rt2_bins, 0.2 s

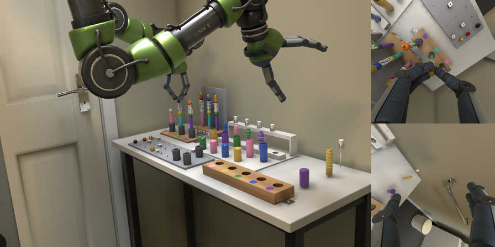R 578 -348 300, 78 -24 -58, 47 -39 79, 126, tips 0 -75 146, 12 74 147, -12 74 147. L 646 293 167, -1 0 -100, -68 73 0, 3, tips 0 11 146, 12 -7 147, -12 -11 147. Base. Camera -174 -952 416, 55 80 -24, 81 -58 -7

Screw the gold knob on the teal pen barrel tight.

0 128 128 128 128 128 128 0 128 128 128 128 128 128 128 128 128 129 128 128 128 127 125 255 128 126 127 128 129 128 128 129 128 128 128 128
